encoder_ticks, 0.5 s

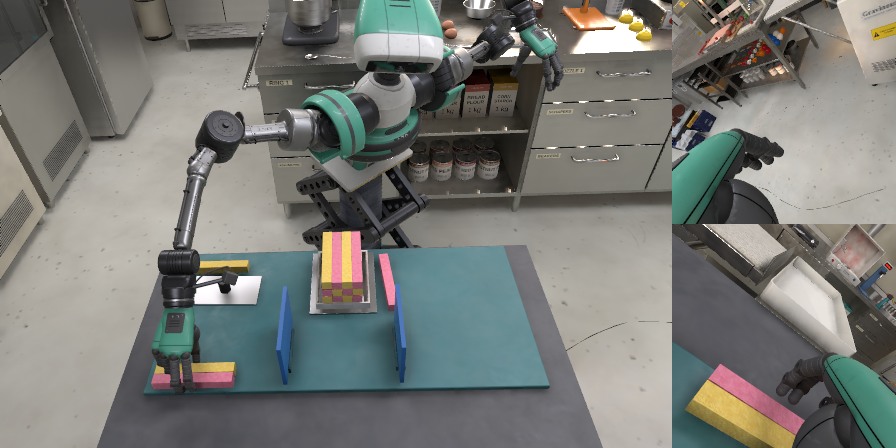R joints 47 115 -65 70 124 -26 -5, 350 -819 37, 12 -11 -99, 73 -67 17, 56, tips 15 11 124, 24 82 125, 6 82 125, -10 40 66, -21 39 59. L joints 132 94 -63 133 -76 103 -139, 337 313 249, 0 0 -100, -100 0 0, 96, tips 15 12 123, 21 -106 124, 4 -106 125, -13 -107 122, -28 -104 102. Torso joints 160. Base. Camera 1005 -956 933, -58 47 -66, 66 75 -5
2579,3354,1310,2841,3463,1755,1993,56,15,11,124,24,82,125,6,82,125,-10,40,66,-21,39,59,3555,3117,1332,3565,1180,3223,468,96,15,12,123,21,-106,124,4,-106,125,-13,-107,122,-28,-104,102,160,0,0,2048

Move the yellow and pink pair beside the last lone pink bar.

2513,3285,1438,2719,3423,1578,1982,56,15,12,124,24,82,125,6,82,125,-10,40,66,-21,39,59,3555,3117,1332,3565,1180,3224,468,96,15,12,123,21,-106,124,4,-106,125,-13,-107,122,-28,-104,102,160,0,0,2048
